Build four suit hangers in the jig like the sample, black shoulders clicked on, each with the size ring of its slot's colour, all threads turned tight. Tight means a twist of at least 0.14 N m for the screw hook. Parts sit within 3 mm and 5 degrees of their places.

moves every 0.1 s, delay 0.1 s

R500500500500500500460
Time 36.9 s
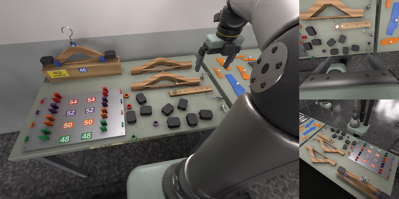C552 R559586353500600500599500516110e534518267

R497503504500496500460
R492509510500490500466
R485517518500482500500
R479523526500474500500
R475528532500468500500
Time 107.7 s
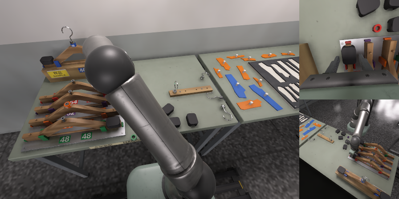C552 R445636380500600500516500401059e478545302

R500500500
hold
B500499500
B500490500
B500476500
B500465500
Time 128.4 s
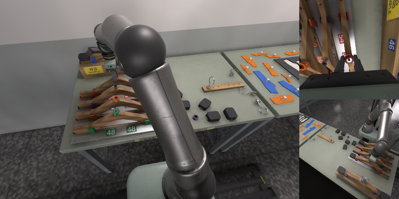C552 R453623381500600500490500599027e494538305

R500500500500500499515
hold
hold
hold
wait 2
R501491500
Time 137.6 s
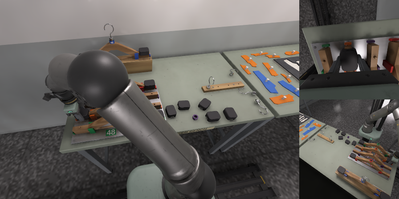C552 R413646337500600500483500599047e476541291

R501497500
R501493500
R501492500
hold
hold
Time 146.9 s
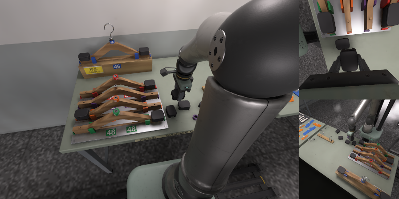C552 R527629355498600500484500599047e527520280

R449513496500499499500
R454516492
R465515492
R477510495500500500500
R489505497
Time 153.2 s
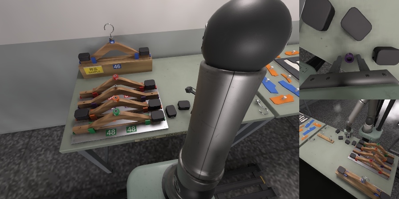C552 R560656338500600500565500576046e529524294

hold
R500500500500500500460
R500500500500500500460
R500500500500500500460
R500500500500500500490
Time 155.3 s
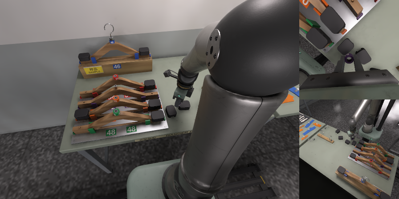C552 R528634350493600497542506591026e526520280

R438479513501488507500
R438479513502488507500
R439479513502488507500
R438480512503488507500
R438480511503488507500
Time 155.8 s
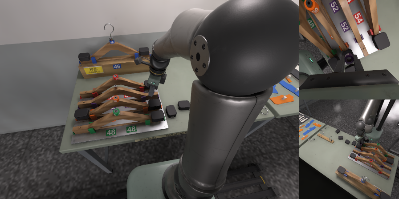C552 R494623357482598496518507598026e521521282

R439480511503489506500
R441482511504489506500
R446484509504489505500e482505508
R459487507503492504500
R473492504502495503500
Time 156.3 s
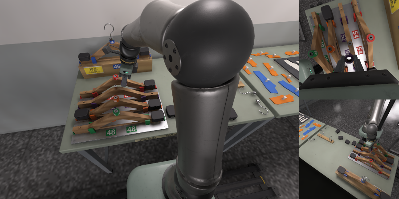C552 R462613362473596498497502600026e512524287

R487496502
hold
hold
hold
hold
R501507501
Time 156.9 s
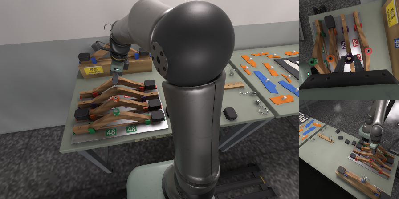C552 R457611363471596498494500600026e511524288

R502514500
R501515500
R500512500
R499509500
R497506500
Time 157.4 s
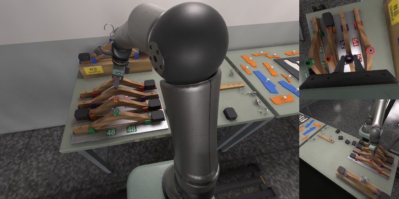C552 R458617363471596498494500600026e510525290

R495503499
R493502499501500498500
R495503500501500492500
R497504500501500485500
R499506500501500482500
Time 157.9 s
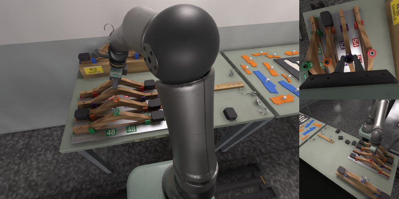C552 R455619363479598499494500600026e505526291

R501507500501500483500
R502508501501500489500
R502507500500500495500
R502504500
hold
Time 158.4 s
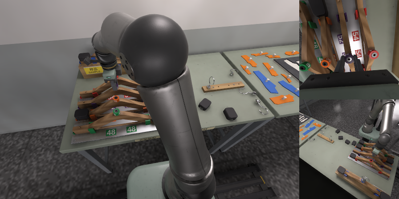C552 R456623363500600500494500600026e500529292

R500500500
hold
R500500500500500500516
hold
hold
hold
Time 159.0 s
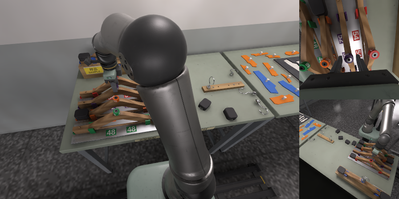C552 R456623363500600500494500600042e500529292

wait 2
R500490500
R500480500
R504480500
R510486500500500501526
R522495500
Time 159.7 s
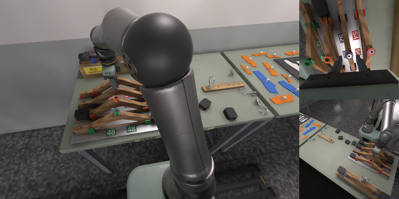C552 R457616363500600500494500600042e503527290

R533504499500500501500
R545513499500500501500
R553517498
R558519498500500501500
R558519497
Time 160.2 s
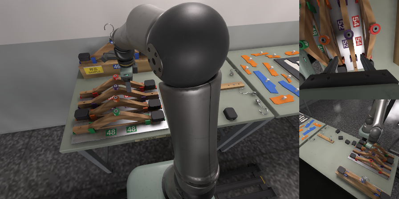C552 R480621362498600500494500600068e513523287

R559519497500500501500
R559519497e511498499
R559520497
R558521496
R559521495500500499500
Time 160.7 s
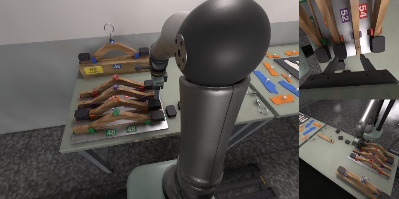C552 R512632361496600500494500600068e521522287

R558521494500500498500
R554520494500500498500
R550519494500500498500
R538514495500500498500
R526510497500500498500
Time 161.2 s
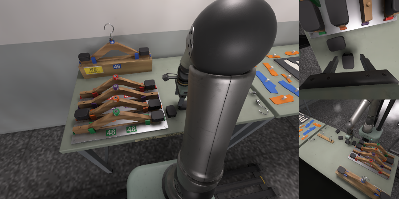C552 R541643357498600500494500600068e525524293

R514505498
R504501499500500499500
R500500500
hold
hold
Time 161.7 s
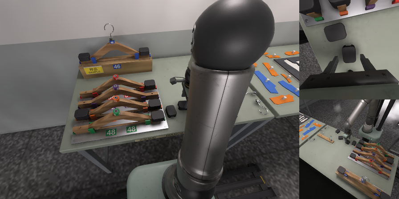C552 R547645357500600500494500600068e526524294

hold
R500510500
R500521499
R500525500
R500521500
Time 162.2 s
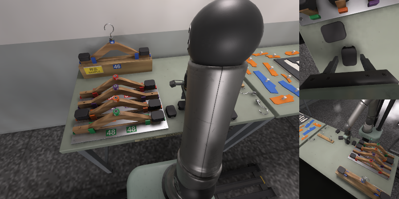C552 R546652357500600500494500600068e525526300

R501513500
hold
hold
R500500500500500500460
R500500500500500500460
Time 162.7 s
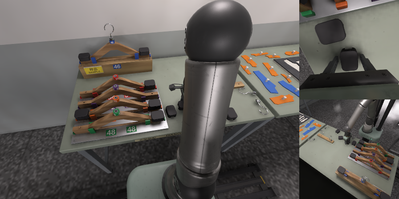C552 R547655357500600500494500600063e525528302

R500500500500500500460
R500500500500500500490
R500500500500500500490
R500500500500500500490
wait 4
R499489500
R497478500
R489471501
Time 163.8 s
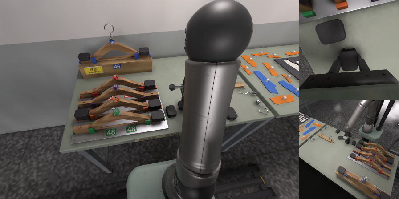C552 R546652357500600500494500600047e525526298

R479470502
R466469503
R455468503500499500500
R449468504
R448467504500499501500
